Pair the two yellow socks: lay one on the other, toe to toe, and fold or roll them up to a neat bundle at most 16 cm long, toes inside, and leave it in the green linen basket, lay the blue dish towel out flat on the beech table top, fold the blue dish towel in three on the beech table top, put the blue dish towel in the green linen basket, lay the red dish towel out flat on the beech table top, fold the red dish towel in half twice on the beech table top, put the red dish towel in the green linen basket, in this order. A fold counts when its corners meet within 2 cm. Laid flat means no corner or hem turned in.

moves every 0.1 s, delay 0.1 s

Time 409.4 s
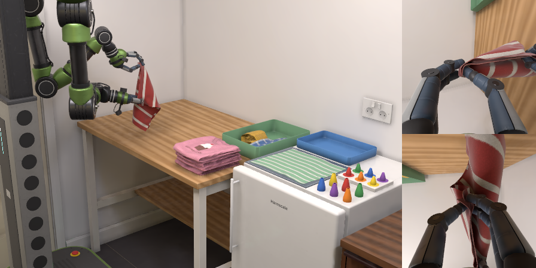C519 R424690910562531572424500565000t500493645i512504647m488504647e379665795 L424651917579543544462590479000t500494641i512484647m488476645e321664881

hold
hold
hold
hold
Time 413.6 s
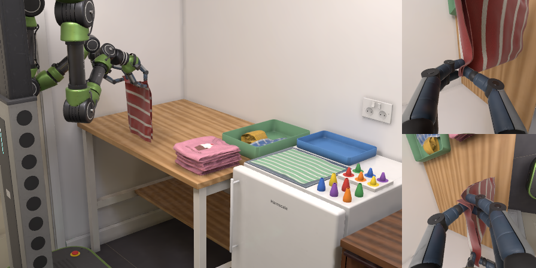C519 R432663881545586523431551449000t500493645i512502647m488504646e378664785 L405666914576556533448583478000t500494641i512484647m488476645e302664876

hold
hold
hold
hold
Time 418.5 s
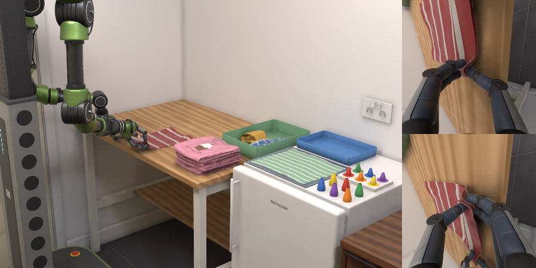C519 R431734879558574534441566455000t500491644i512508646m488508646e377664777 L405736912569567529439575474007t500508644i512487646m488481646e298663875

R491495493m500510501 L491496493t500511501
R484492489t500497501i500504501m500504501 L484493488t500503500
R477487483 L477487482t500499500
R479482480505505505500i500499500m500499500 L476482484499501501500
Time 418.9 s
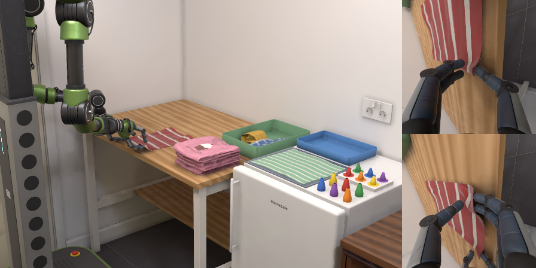C519 R426731875557574534440567455017t500482646i512517647m488517647e378663772 L399734908568567529439574474017t500518645i512484646m488484647e293662874

R490480482512513514500 L482479493499501502500
R503481485519520523500 L491479503498501504500
R511481488523525528500 L497479510498501505500
R514482490525526530500 L499480512498502505500
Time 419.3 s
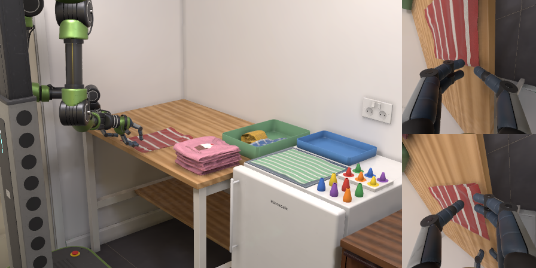C519 R425726870548579538422558478016t500483646i512516646m488516647e377661765 L396728908566570527436572473016t500517645i512484646m488484647e289662872

R515483490525527531500 L500481512498502505500
R514484491524528530500 L500483512498502505500
R512485492523531528500 L500485511498502505500
R511487493520533527500 L500487510498501504500
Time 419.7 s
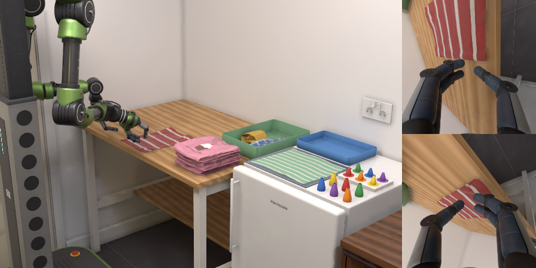C519 R430721867533581548406525523016t500483646i512516646m488516647e372660764 L396722913563574524431567473016t500517645i512484646m488484647e293662872

R510489495518536526500 L502488509499501504500
R509491497516537526500 L503491509499501504500
R508493499515537526500 L504492508499502503500
R507494500515537526500 L504494508499502503500
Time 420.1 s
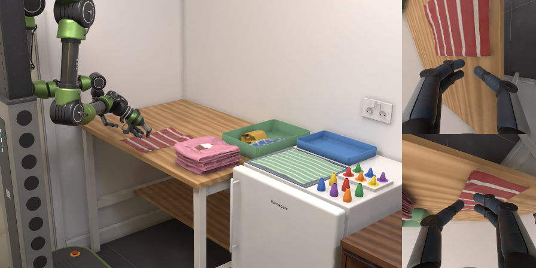C519 R433718866530581551418495557016t500483646i512516646m488516647e370661768 L397719915560577522428564473016t500517645i512484646m488484647e297663873

R506496501515537526500 L504495507499502503500
R505498503514538526500 L505496506499501503500
R505500506513539525500 L507496505499501502500
R504501508512540524500 L508498504499501502500
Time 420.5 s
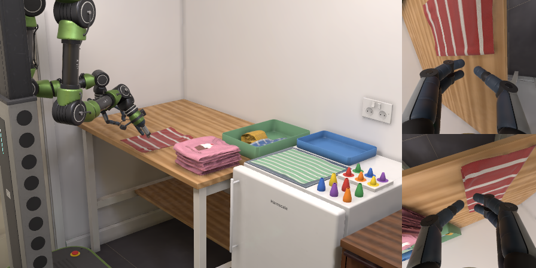C519 R435717867528580552454464581016t500483646i512516646m488516647e371663776 L398718917558579520426562474016t500517645i512484646m488484647e301664874

R503503511512541522500 L509499503500502502500
R502505513512541522500 L510499502500502502500
R501507515511541522500 L510500501500502502500
R501508516511541522500 L511501501
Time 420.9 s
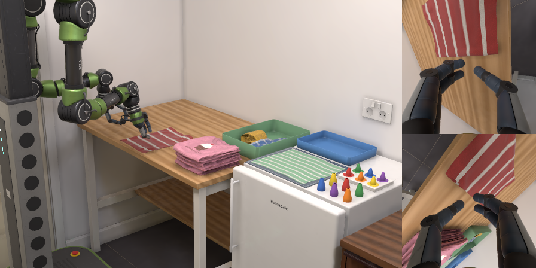C519 R436719871532581549505447584016t500483646i512516646m488516647e375664784 L402718918557580518424560475016t500517645i512484646m488484647e305664876

R501508517511541522500 L512501501499502501500
R501506514509534518500 L510501501
R500504508506522512500 L506500500500501501500
hold
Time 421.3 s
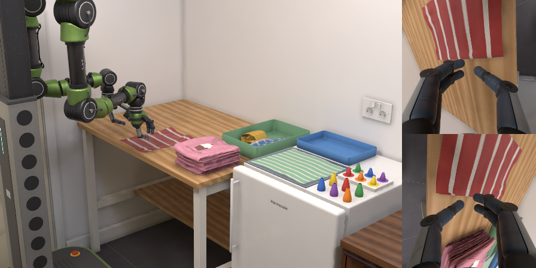C519 R436721876534583545547444568016t500483646i512516646m488516647e379665791 L405718919556581517423559476016t500517645i512484646m488484647e309665878

hold
L499499499500500500500
hold
R497500499t500496500i500504500m500504500 L498501498t500504500i500496500m500495500
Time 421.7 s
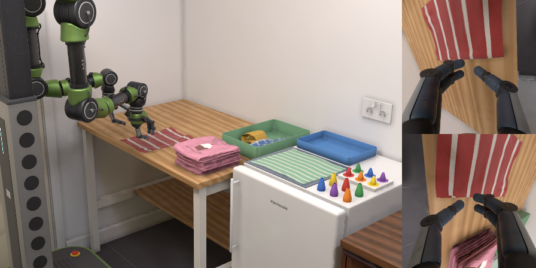C519 R436722876533583545550444566016t500483646i512516646m488516647e379665791 L405718918556581517422559476016t500517645i512484646m488484647e309665878

R488505493501501499500t500488500i500513500m500512500 L490509487500497500500t500513500i500487500m500487500
R478510487502502498500t500480500i500521500m500520500 L482516477500494500500t500521500i500479500m500479500
R479509487t500480500i500521500m500520500 L482515477t500520500i500480500m500480500
Li500486500
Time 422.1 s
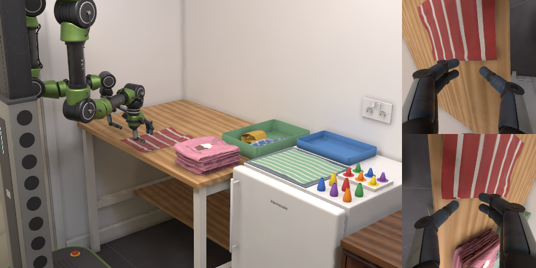C519 R432724874535582545550443565049t500466646i512533647m488532647e376665786 L402722914555581520423558473051t500535646i512467647m488467647e304664876

hold
hold
hold
Rm500501500
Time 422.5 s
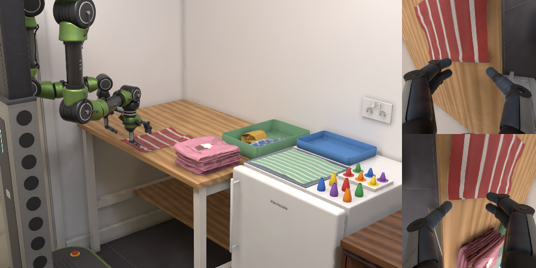C519 R430724873536582546550442564063t500459646i512540646m488539647e375664785 L401723912555581520424558472063t500541646i512460647m488461647e303664876

L499499499
hold
hold
R497501498 L498501497500499500500
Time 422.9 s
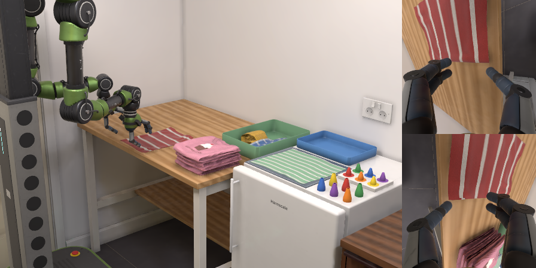C519 R430724873536582546550442564063t500459646i512540646m488539647e375664785 L400723912555581520424558472063t500541646i512460647m488461647e302664876

R489507494501501500500 L491510488500497500500
R481516489501502499500 L485521478500495499500
R483529490 L486535480500495499500
R490538495 L493543488
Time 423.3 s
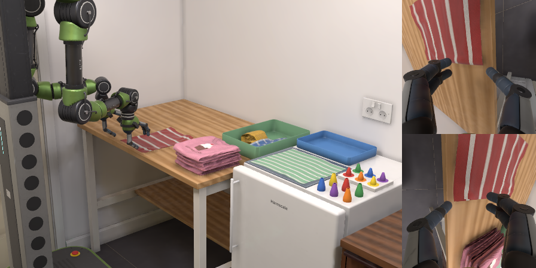C519 R426730870537581546551441563063t500459646i512540646m488540647e374664781 L397730907554581523426559468063t500541646i512460647m488461647e298664875

R498540499 L499543496
R501535502 L502537501
R502528501 L502529501
R500522500 L500523500
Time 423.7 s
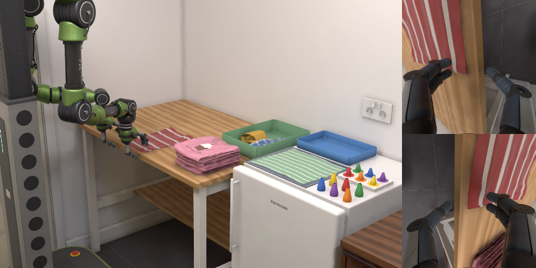C519 R426741871537581546551441563063t500459646i512540646m488540647e375664783 L397741907554581523426559468063t500541646i512460647m488461647e300664876

R499514499 L499514499
hold
R499502499
hold
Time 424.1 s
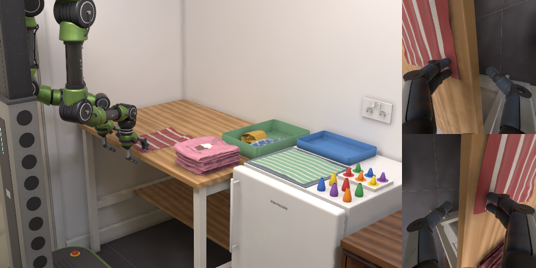C519 R426744871537581546551441563063t500459646i512540646m488540647e375664784 L397745907554581523426559468064t500541646i512459647m488460647e301664876

L500500500
Li500501500
hold
hold
R500500500
Lm500501500
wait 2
R500501500 L500501500i500502500
R500502500
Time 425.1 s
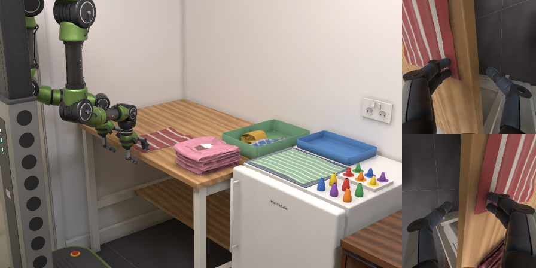C519 R426745871537581546551441563064t500459646i512540646m488540647e375664784 L397745907555581523426559468064t500541646i512460646m488460647e301664876

hold
Lm500501500
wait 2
R500502500
Ri500499501 L499502500
Rm500498500 Lm500502500
hold
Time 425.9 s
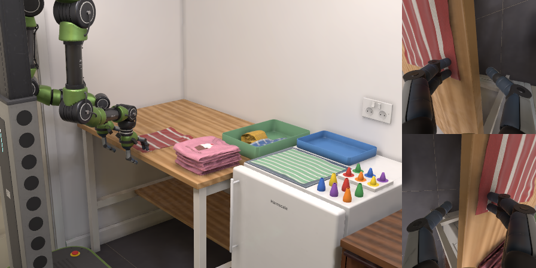C519 R426745871537581546551441563064t500459646i512541647m488541647e375664784 L397745907555580523426560468064t500541646i512460646m488460647e301664876

hold
Li500502501
R499501499500500500500t500505500i500495500m500495500 L499501499t500495500i500506500m500505500
R498501499501500500500 L499501498500500500500i500505500
R498501499502499499500 L498501497501500499500t500495500
R497501499502499499500t500505500i500495500m500495500 L497501497t500495500i500505500m500505500
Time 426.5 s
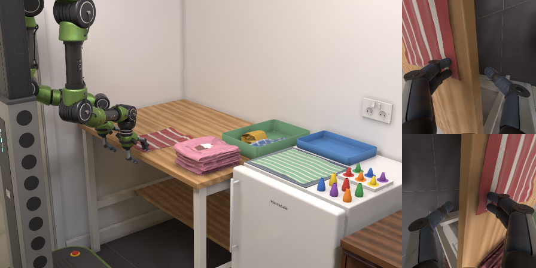C519 R426745871538580547550440562059t500463646i512540647m488540647e375664783 L398745907555580524427560468059t500537646i512460647m488461647e301664876

R496500498502500498500t500505500 L496500496501500498500t500495500
R495500498503500498500t500505500i500495500m500499500 L496500496501500497500t500495500i500505500m500501500
R495500497503500498500t500506500i500495500 L496500496502500497500t500495500i500505500
R495499497503500498500t500506500i500495500m500501500 L496500496502500497500t500495500i500505500m500499500
